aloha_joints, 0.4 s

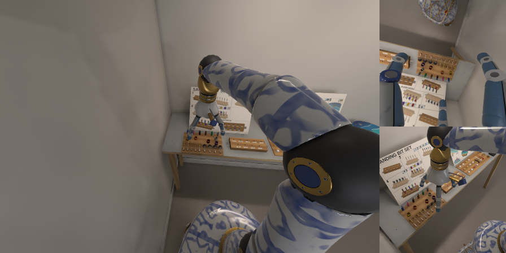R joints -22 10 18 89 -3 81 -49, 390 257 1138, 0 0 -100, 0 100 0, 142, tips 0 -82 147, 71 41 147, -71 41 147. Torso joints 516. Base. Camera 15 180 1541, 64 25 -72, 36 -93 0
[-0.389, 0.180, 0.320, 1.549, -0.057, 1.422, -0.859, 1.00, 0.000, -0.082, 0.147, 0.071, 0.041, 0.147, -0.071, 0.041, 0.147, 0.516, 0.000, 0.000, 0.000]

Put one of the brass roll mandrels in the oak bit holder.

[-0.389, 0.180, 0.320, 1.549, -0.057, 1.421, -0.858, 0.71, 0.000, -0.055, 0.153, 0.049, 0.028, 0.152, -0.049, 0.028, 0.152, 0.516, 0.000, 0.000, 0.000]
